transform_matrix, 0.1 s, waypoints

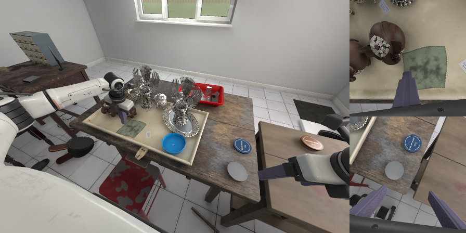R 390 -214 166, 25 7 -97, 26 -97 0, 106. L 475 477 50, 1 17 -99, 2 -99 -17, 0. Camera 146 31 545, 67 28 -69, 38 -92 0
right matrix: 0.932 0.262 0.249 0.390 0.254 -0.965 0.065 -0.214 0.257 0.002 -0.966 0.166; gripper: 0.106
left matrix: 1.000 0.017 0.014 0.475 0.015 -0.985 0.172 0.477 0.017 -0.172 -0.985 0.050; gripper: 0.000

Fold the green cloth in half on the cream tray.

right matrix: 0.931 0.264 0.251 0.390 0.255 -0.965 0.066 -0.214 0.260 0.002 -0.966 0.166
left matrix: 1.000 0.012 0.011 0.475 0.011 -0.990 0.139 0.478 0.013 -0.139 -0.990 0.048; gripper: 0.026
